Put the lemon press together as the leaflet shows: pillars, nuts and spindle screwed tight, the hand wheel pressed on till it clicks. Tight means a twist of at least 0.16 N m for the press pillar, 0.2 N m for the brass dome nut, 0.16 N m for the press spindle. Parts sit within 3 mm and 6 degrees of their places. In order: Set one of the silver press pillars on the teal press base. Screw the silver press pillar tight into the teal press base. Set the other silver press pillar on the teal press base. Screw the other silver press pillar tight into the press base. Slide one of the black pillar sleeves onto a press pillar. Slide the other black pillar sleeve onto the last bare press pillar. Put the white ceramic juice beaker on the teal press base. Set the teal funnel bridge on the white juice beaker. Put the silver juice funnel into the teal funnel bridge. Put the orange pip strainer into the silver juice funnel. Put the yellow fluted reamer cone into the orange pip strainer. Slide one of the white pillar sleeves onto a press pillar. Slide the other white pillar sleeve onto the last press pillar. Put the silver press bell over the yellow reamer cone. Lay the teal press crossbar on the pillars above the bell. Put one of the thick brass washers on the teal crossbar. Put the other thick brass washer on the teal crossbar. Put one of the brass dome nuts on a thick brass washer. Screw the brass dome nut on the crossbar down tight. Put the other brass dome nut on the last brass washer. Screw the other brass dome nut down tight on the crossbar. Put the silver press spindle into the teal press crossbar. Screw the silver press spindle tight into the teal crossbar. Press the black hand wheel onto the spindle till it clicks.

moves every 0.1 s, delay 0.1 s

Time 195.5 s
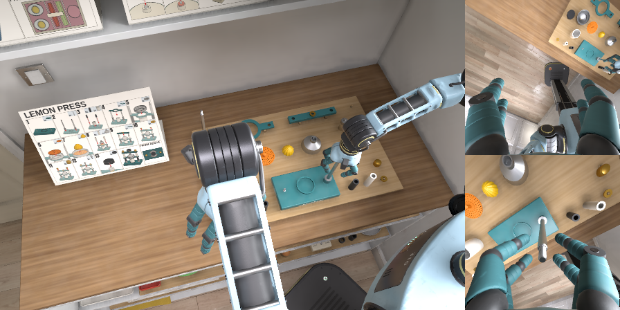C563 R581748369500600501596500471037t518473631i519527631m481525631r481475631e651669388 L496643296500600500573500569112t519566631i519434631m481434631r481566631e518624232

R501500500
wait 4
R502499499
R503499499 B501501500
R504499500 B501502500
R504500500 B501503500
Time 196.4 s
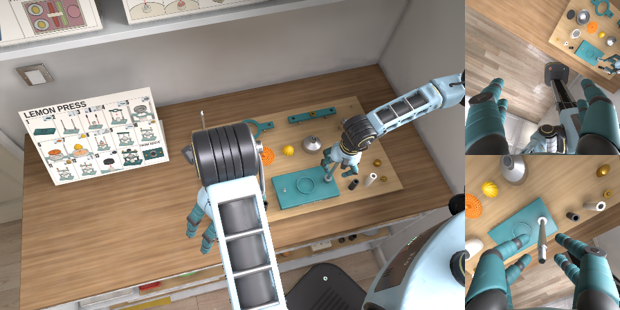C563 R581748369500600501596500471037t518473631i519527631m481527631r481474631e652669388 L496643296500600500573500569112t519566631i519434631m481434631r481566631e517624232

R504500500 B502503500
R505500500 B502503500
R507500500 B502504500
R508500501 B503505500
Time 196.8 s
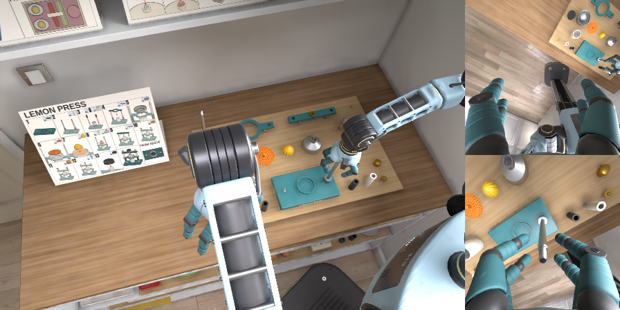C563 R581748369500600501596500471037t518473631i519527631m481527631r481474631e652670387 L495643296500600500573500569112t519566631i519434631m481434631r481566631e516624232

R509499500 B504506500
R509499501 B504507500
R510499502 B504507500
R512499502 B504507500
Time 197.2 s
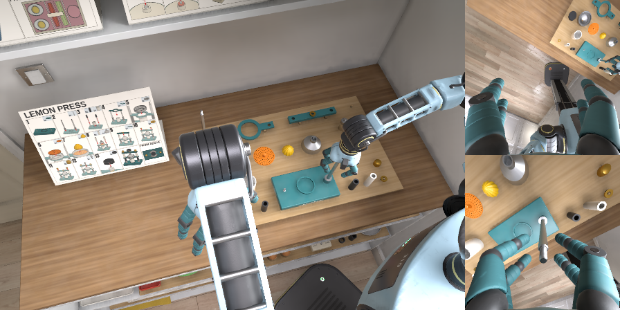C563 R581748369500600500596500471037t518473631i519527631m481527631r481474631e652670386 L492643295500600500573500569112t519566631i519434631m481434631r481566631e513624231

R514500502 B505508500
R515500502 B505509500
R515500502 B505510500
R515500502 B505510500
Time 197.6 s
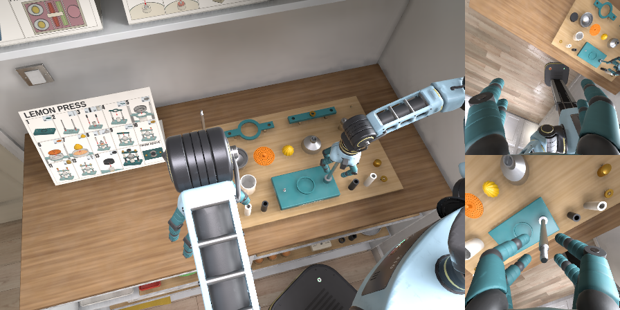C563 R581748369500600501596500471037t518473631i519527631m481527631r481474631e652671385 L489643294500600500573500569112t519566631i519434631m481434631r481566631e510624230

R516499502 B506510500
R517499503 B507511501
R518499503 B507512501
R518500504 B507512500
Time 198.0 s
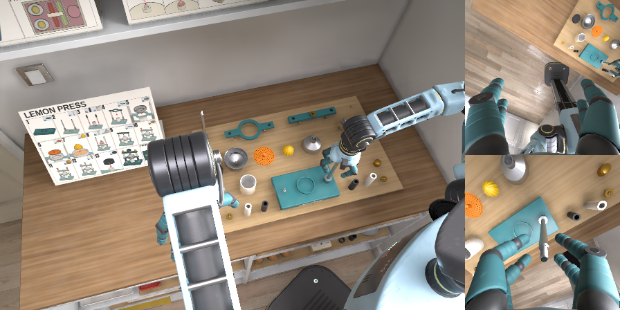C563 R580748369500600500596500472037t518473631i519527631m481527631r481474631e653672382 L484643293500600500573500569112t519566631i519434631m481434631r481566631e505624229

R519500503 B507512500
R520500503 B507512500
R521500503 B507513500
R521499504 B508514500
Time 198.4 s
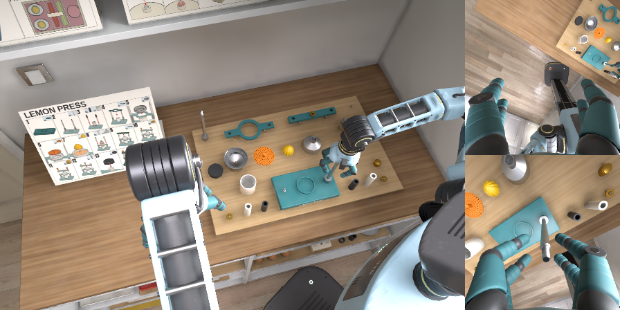C563 R580748369500600500596500472037t518473631i519527631m481527631r481474631e654674378 L478643292500600500573500569112t519566631i519434631m481434631r481566631e499624228

R522499504 B508514500
R521499504 B508514500
R522500504 B508514500
R523500503 B509515500
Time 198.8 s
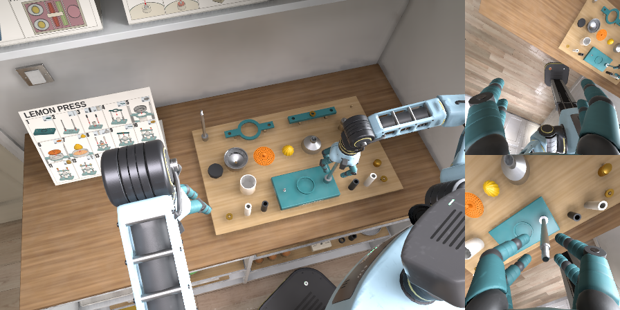C563 R580748369500600500596500472037t518473631i519527631m481527631r481474631e655676373 L471643290500600500573500569112t519566631i519434631m481434631r481566631e493624226

R524500504 B509515500
R524500504 B509515500
R524499504 B509515501
R524499504 B509516501
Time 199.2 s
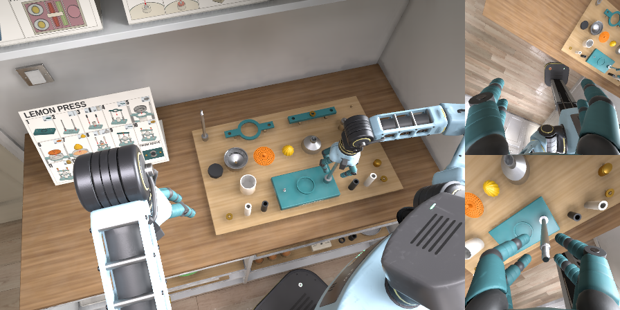C563 R580748369500600500596501472037t518473631i519527631m481527631r481474631e656679366 L464643288500600500573500569112t519566631i519434631m481434631r481566631e486624224

R524500504 B509516500
R524500504e521514477 B509516500
R525500504e521514476 B509516500
R525499504 B509516500
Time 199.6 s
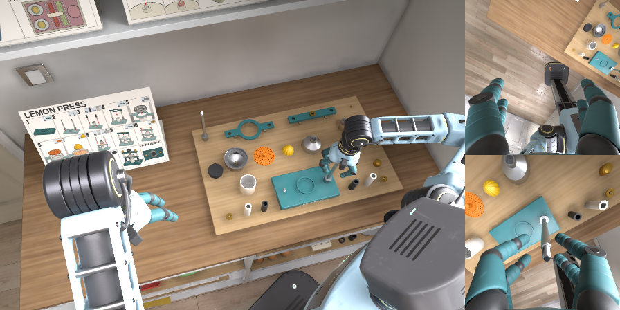C563 R580748369500600500596500472037t518473631i519527631m481527631r481474631e655682358 L457643286500600500572500569112t519566631i519434631m481434631r481566631e478624222

R525500504 B509515500
R525500505 B509515500
R525500505 B509516500
R525500504 B509516500
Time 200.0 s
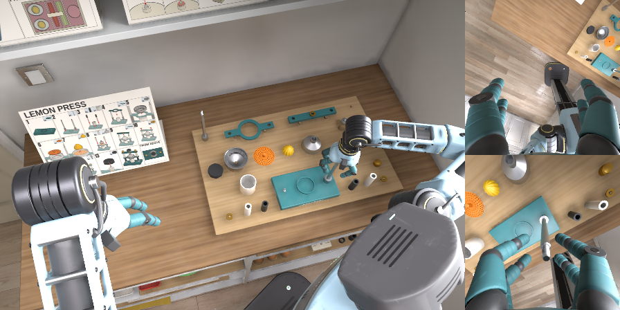C563 R580748369499600500596501472037t518473631i519527631m481527631r481474631e654686348 L449643284500600500572500569112t519566631i519434631m481434631r481566631e471625221

R524499504 B509515501
R523499504e511509477 B509515501
R524499504 B509515500
R524500504 B508515500
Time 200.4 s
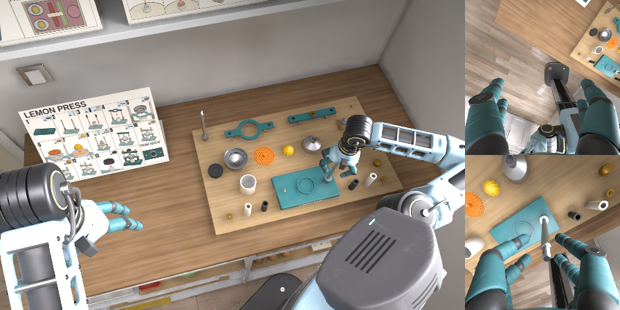C563 R580748369500600500596501472037t518473631i519527631m481527631r481474631e651689339 L442643282500600500572500569112t519566631i519434631m481434631r481566631e464625219

R523500504 B508515500
R523500504 B508515500
R522499503 B508514500
R521499503 B508513500
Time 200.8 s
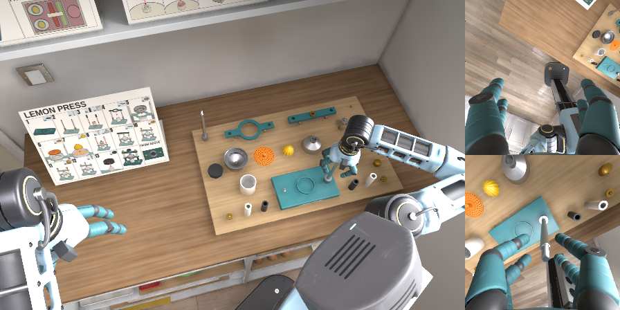C563 R580748369500600501596501472037t518473631i519527631m481527631r481474631e647691330 L435643281500600500572500569112t519566631i519434631m481434631r481566631e457624217

R521499504e505506482 B508513500
R521500504 B508513500
R520500504 B507513500
R519500503 B507512500
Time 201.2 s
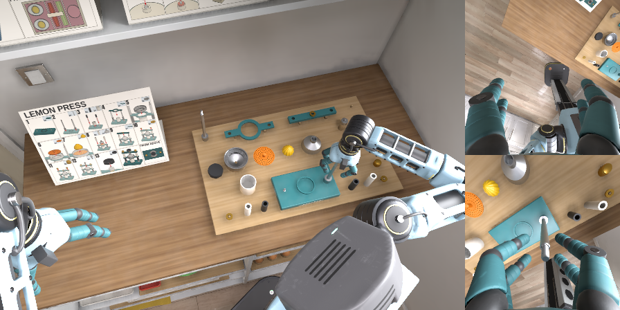C563 R580748369500600500596500472037t518473631i519527631m481527631r481474631e642692323 L429643279500600500572500569112t519566631i519434631m481434631r481566631e450624216

R519499502 B507512500
R519499502 B507511501
R517500503500501500500 B506511501
R516500503 B506510500
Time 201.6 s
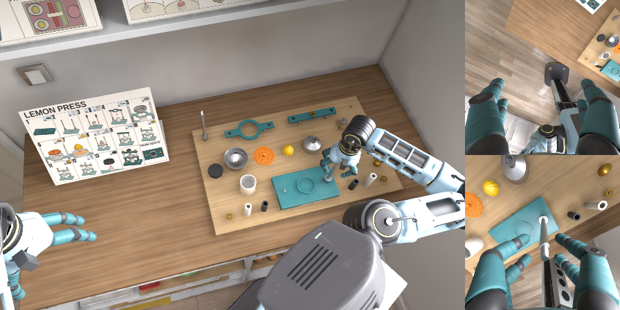C563 R580748369500600500596500472037t518473631i519527631m481527631r481474631e637692317 L423643278500600500572500569112t519566631i519434631m481434631r481566631e445624214

R516500502 B505510500
R515499502 B505509500
R514499502e501503492 B505508500
R513499502 B505508500
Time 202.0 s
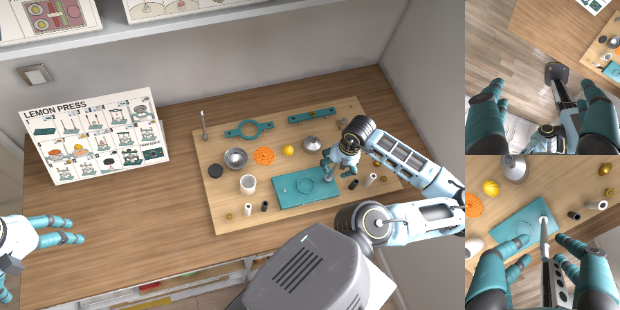C563 R580748369500600500596501471037t518473631i519527631m481527631r481474631e634692313 L419643277500600500572500569112t519566631i519434631m481434631r481566631e440624213

R512500502 B504507500
R511500501 B504507500
R511500501 B503506500
R510499501 B503505500
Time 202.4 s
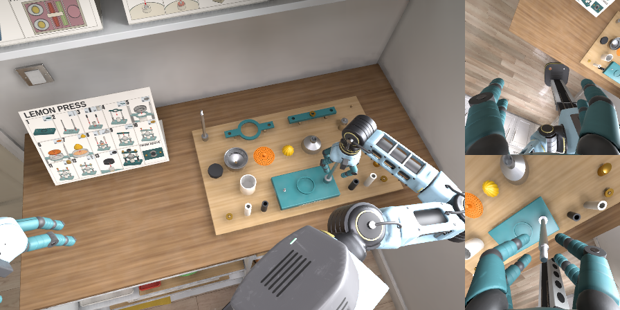C563 R581748369500600500596500471037t518473631i519527631m481527631r481474631e630693310 L415643276500600500572500569112t519566631i519434631m481434631r481566631e437625212

R508499500 B503504500
R507500500 B503504500
R506500501 B502504500
R505500500 B501503500
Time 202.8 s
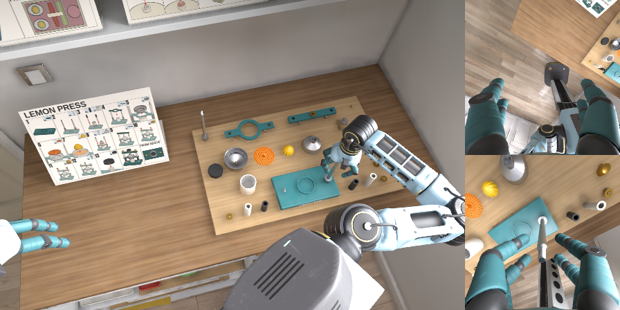C563 R581748369500600500596500471037t518473631i519527631m481527631r481474631e628693308 L413643275500600500572500569112t519566631i519434631m481434631r481566631e435625212

R504499499 B501502500
hold
hold
hold
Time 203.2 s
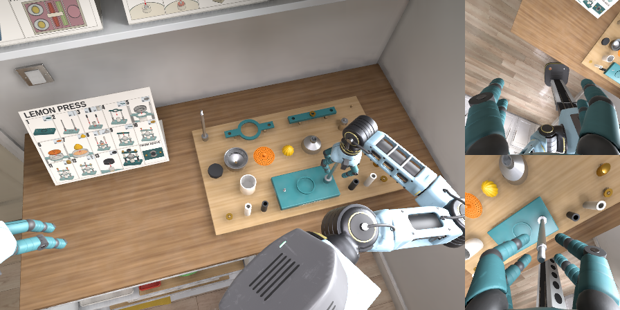C563 R581748369500600500596500471037t518473631i519527631m481527631r481474631e627692307 L412643275500600500572500569112t519566631i519434631m481434631r481566631e434625212

R501500500
hold
hold
hold
